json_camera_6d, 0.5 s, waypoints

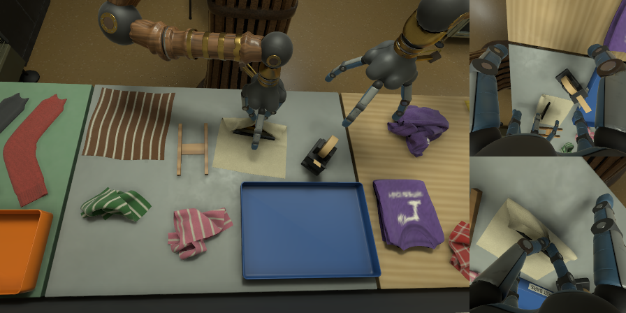R 79 -137 862, -7 43 90, 99 14 1, 0, tips 0 -11 181, 124 0 174, 0 8 181, -115 0 177. L 379 -179 739, -7 37 93, 82 55 -16, 195, tips 0 110 179, 110 0 179, 0 -110 179, -110 0 179. Base. Camera 800, 7 -37 -93
{"right": {"position": [0.079, -0.137, 0.862], "rotation": [0.125, -0.891, 0.436, 0.989, 0.144, 0.011], "gripper": 0.000, "thumb": [0.000, -0.011, 0.181], "index": [0.124, 0.000, 0.174], "middle": [0.000, 0.008, 0.181], "ring": [-0.115, 0.000, 0.177]}, "left": {"position": [0.379, -0.179, 0.739], "rotation": [0.571, -0.746, 0.342, 0.818, 0.552, -0.162], "gripper": 0.195, "thumb": [0.000, 0.110, 0.179], "index": [0.110, 0.000, 0.179], "middle": [0.000, -0.110, 0.179], "ring": [-0.110, 0.000, 0.179]}, "base": [0.000, 0.000, 0.000]}

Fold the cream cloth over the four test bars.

{"right": {"position": [0.084, -0.164, 0.874], "rotation": [0.121, -0.871, 0.476, 0.989, 0.147, 0.017], "gripper": 0.000, "thumb": [0.000, 0.006, 0.172], "index": [0.129, 0.000, 0.171], "middle": [0.000, -0.014, 0.167], "ring": [-0.115, 0.000, 0.177]}, "left": {"position": [0.378, -0.179, 0.739], "rotation": [0.571, -0.746, 0.342, 0.818, 0.552, -0.162], "gripper": 0.195, "thumb": [0.000, 0.109, 0.179], "index": [0.110, 0.000, 0.178], "middle": [0.000, -0.110, 0.179], "ring": [-0.110, 0.000, 0.178]}, "base": [0.000, 0.000, 0.000]}
